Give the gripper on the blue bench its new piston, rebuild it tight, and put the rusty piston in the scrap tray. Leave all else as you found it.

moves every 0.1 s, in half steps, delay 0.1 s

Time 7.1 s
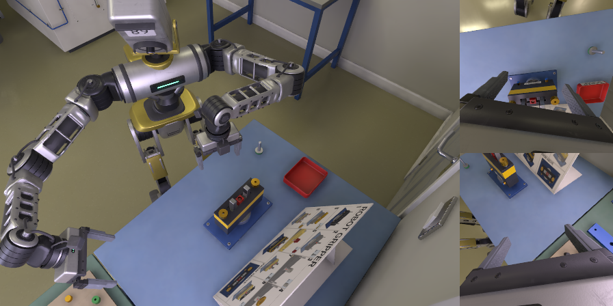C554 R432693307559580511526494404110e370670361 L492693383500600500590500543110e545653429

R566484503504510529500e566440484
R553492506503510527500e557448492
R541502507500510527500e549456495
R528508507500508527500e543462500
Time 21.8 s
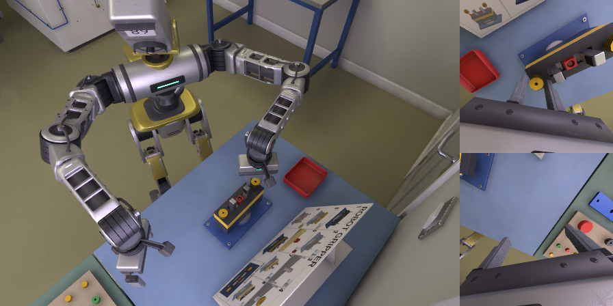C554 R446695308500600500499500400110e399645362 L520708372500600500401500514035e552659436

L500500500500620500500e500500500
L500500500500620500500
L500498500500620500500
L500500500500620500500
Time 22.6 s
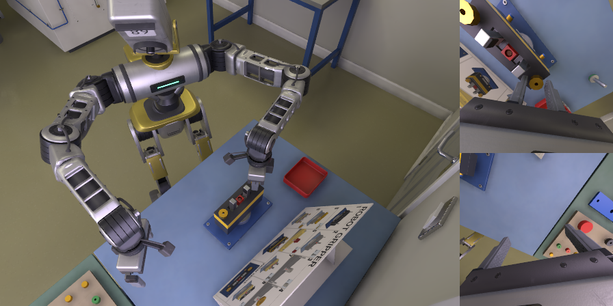C554 R446695308500600500499500400110e399645362 L520708372500600499525500597035e552661436

L500500500501610499500e499498499
L500500500500570500500
L500500500500518500479
L500500500500454500500
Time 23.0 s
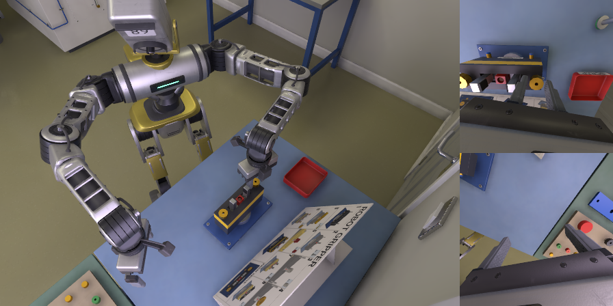C554 R446695308500600500499500400110e399645362 L520708372500600500585500553035e552661436

L500500500500404500500
L500500500500384500500
L500500500500382500500
L500500500500380500500
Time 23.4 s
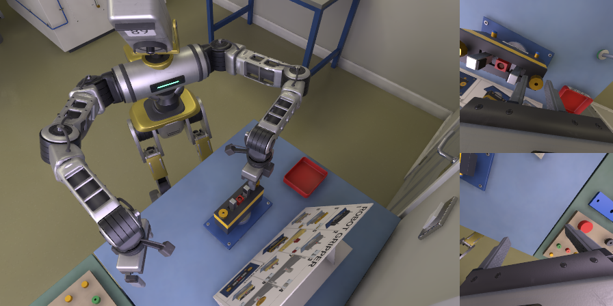C554 R446695308500600500499500400110e399645362 L520709372500600500542500591035e552661436

L500500500500380500500e501490504
L500500500500380500500
L500500500500380500500
L500500500500380500500
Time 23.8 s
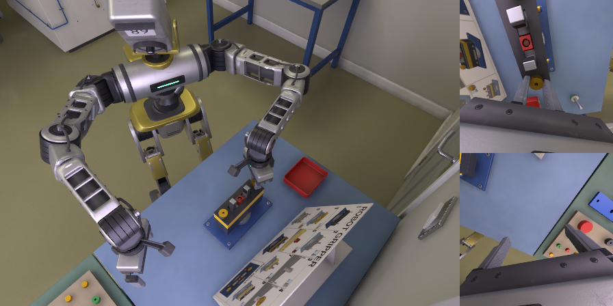C554 R446695308500600500499500400110e398645362 L520708372500600500446500584027e552659436

L500500500500380500500
L500500500499380499500
L500500500499380499500e500488503
L500500500499380499500
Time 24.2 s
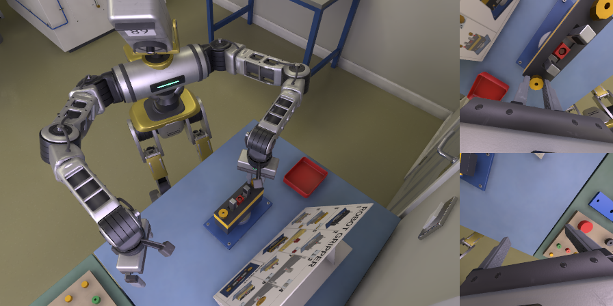C554 R446695308500600500499500400110e398645362 L520708372500600500400500510027e552658436

L500500500500380500500
L500500500500380500500
L500500500500380500500
L500500500500380500500
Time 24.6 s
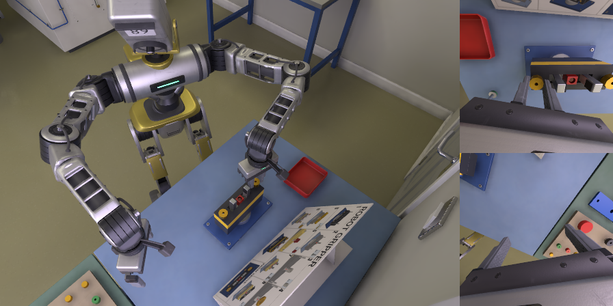C554 R446695308500600500499500400110e398645362 L520708372500600500430500428027e552657436

L500500500500380500500e497486500
L500500500500380500500
L500500500500380500500
L500500500500380500500
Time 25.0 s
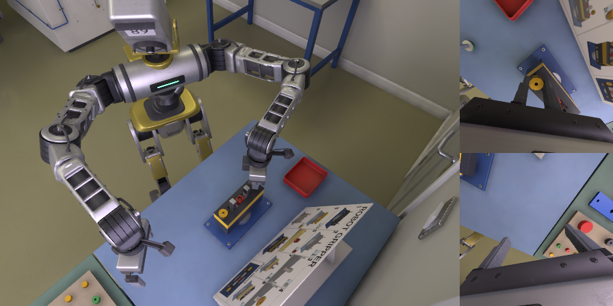C554 R446695308500600500499500400110e398645362 L520708372500600500501500400027e552655437

L500500500500390500500
L500500500500430500500
L500500500500482500510
L500500500500546500508
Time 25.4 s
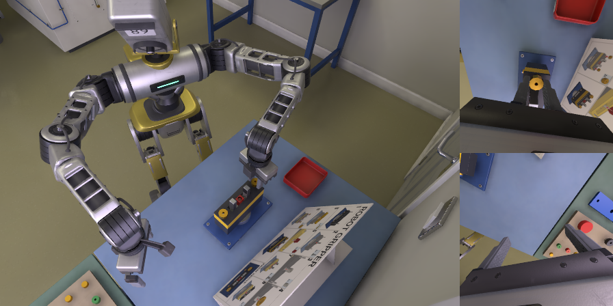C554 R446695308500600500499500400110e398645362 L520708372500600500568500427027e551654437

L500500500500596500500
L500500500500616500500
L500500500500618500500
L500500500500620500500e500502500
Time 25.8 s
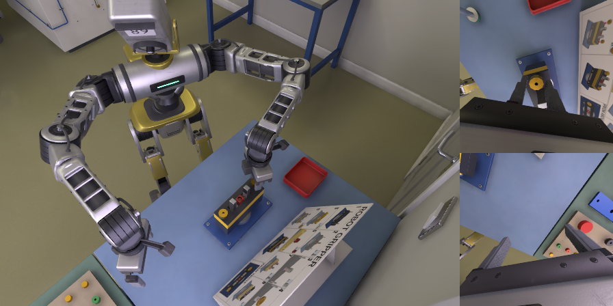C554 R446695308500600500499500400110e398645362 L520708372500600500518500402035e552655437

L500500500500620500500
L500500500500620500500
L500500500500620500500
L500500500500620500500
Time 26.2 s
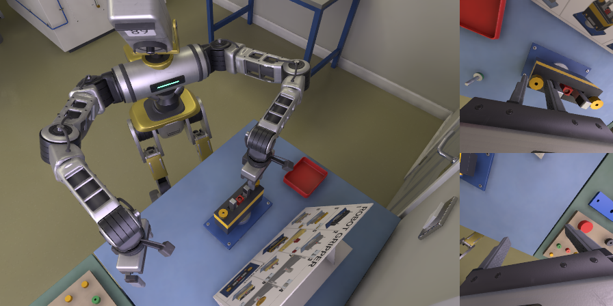C554 R446695308500600500499500400110e398645362 L520708372500600500427500432035e552657436

L500500500500620500500
L500500500500620500500
L500500500500618500500
L500500500500618500500
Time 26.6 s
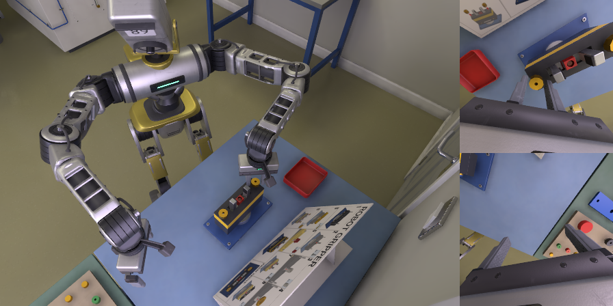C554 R446695308500600500499500400110e398645362 L520708372500600500400500504035e552658436

L500500500500620500500e500500500
L500500500500620500500
L500500500500620500500
L500500500500620500500
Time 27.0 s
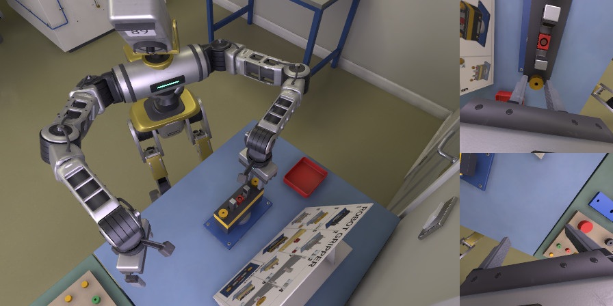C554 R446695308500600500499500400110e399645362 L520708372500600500449500586035e552660436

L500500500500620500500
L500500500500620500500
L500500500501620501500
L500500500500620500500
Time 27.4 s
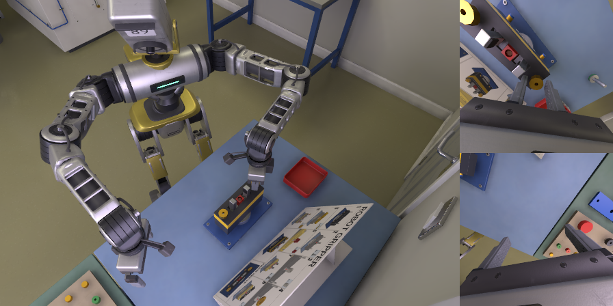C554 R446695308500600500499500400110e399645362 L520708372500600500536500593035e552661436

L500500500500620500500e500498500
L500500500501620499500
L501500499500610500500
L500500500500570500500
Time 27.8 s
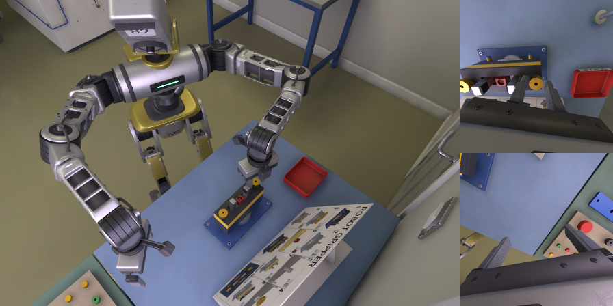C554 R447695308500600500499500400110e398645362 L520708372500600500591500540035e552661436

L500500500
L500500500500504500500
hold
hold
